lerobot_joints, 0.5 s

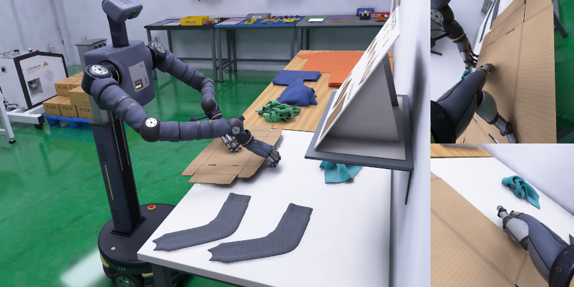R joints 60 18 -64 56 55 -47 25, 706 -75 809, -5 20 -98, 97 24 0, 0, tips 64 95 80, 23 80 105, 5 84 111, -14 78 106, -32 69 91. L joints 40 36 -69 111 20 -59 16, 504 63 795, 31 16 -94, -61 79 -6, 96, tips 14 37 105, 22 -142 98, 3 -147 104, -16 -139 104, -39 -123 85. Torso joints 681. Base. Camera 1114 -1431 1575, -37 82 -42, 92 38 -8
{"right_j1.pos": 59.8, "right_j2.pos": 17.7, "right_j3.pos": -64.3, "right_j4.pos": 56.4, "right_j5.pos": 54.5, "right_j6.pos": -47.4, "right_j7.pos": 25.0, "right_grip.pos": 0, "right_thumb_x.pos": 63.9, "right_thumb_y.pos": 95.3, "right_thumb_z.pos": 79.6, "right_index_x.pos": 23.2, "right_index_y.pos": 80.1, "right_index_z.pos": 105.1, "right_middle_x.pos": 4.5, "right_middle_y.pos": 84.0, "right_middle_z.pos": 111.0, "right_ring_x.pos": -13.6, "right_ring_y.pos": 78.0, "right_ring_z.pos": 105.6, "right_little_x.pos": -32.0, "right_little_y.pos": 68.5, "right_little_z.pos": 90.8, "left_j1.pos": 40.0, "left_j2.pos": 35.6, "left_j3.pos": -68.7, "left_j4.pos": 111.3, "left_j5.pos": 19.7, "left_j6.pos": -58.8, "left_j7.pos": 16.2, "left_grip.pos": 100, "left_thumb_x.pos": 13.5, "left_thumb_y.pos": 37.1, "left_thumb_z.pos": 104.8, "left_index_x.pos": 21.9, "left_index_y.pos": -141.7, "left_index_z.pos": 97.7, "left_middle_x.pos": 3.5, "left_middle_y.pos": -147.2, "left_middle_z.pos": 104.5, "left_ring_x.pos": -16.3, "left_ring_y.pos": -138.8, "left_ring_z.pos": 104.2, "left_little_x.pos": -38.7, "left_little_y.pos": -123.4, "left_little_z.pos": 84.8, "t1.pos": 680.9, "forward.pos": 0.0, "left.pos": 0.0, "turn_left.pos": 0.0}

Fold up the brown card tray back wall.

{"right_j1.pos": 59.3, "right_j2.pos": 18.3, "right_j3.pos": -64.5, "right_j4.pos": 58.2, "right_j5.pos": 53.5, "right_j6.pos": -47.8, "right_j7.pos": 26.4, "right_grip.pos": 0, "right_thumb_x.pos": 63.9, "right_thumb_y.pos": 95.2, "right_thumb_z.pos": 79.7, "right_index_x.pos": 23.2, "right_index_y.pos": 80.0, "right_index_z.pos": 105.0, "right_middle_x.pos": 4.5, "right_middle_y.pos": 83.8, "right_middle_z.pos": 111.0, "right_ring_x.pos": -13.6, "right_ring_y.pos": 77.9, "right_ring_z.pos": 105.5, "right_little_x.pos": -32.0, "right_little_y.pos": 68.4, "right_little_z.pos": 90.7, "left_j1.pos": 38.8, "left_j2.pos": 35.8, "left_j3.pos": -68.6, "left_j4.pos": 111.7, "left_j5.pos": 16.9, "left_j6.pos": -58.3, "left_j7.pos": 17.3, "left_grip.pos": 100, "left_thumb_x.pos": 16.5, "left_thumb_y.pos": 36.6, "left_thumb_z.pos": 105.8, "left_index_x.pos": 20.7, "left_index_y.pos": -141.0, "left_index_z.pos": 98.3, "left_middle_x.pos": 3.2, "left_middle_y.pos": -147.4, "left_middle_z.pos": 103.6, "left_ring_x.pos": -16.2, "left_ring_y.pos": -138.2, "left_ring_z.pos": 104.5, "left_little_x.pos": -38.8, "left_little_y.pos": -123.4, "left_little_z.pos": 84.7, "t1.pos": 680.8, "forward.pos": 0.0, "left.pos": 0.0, "turn_left.pos": 0.0}
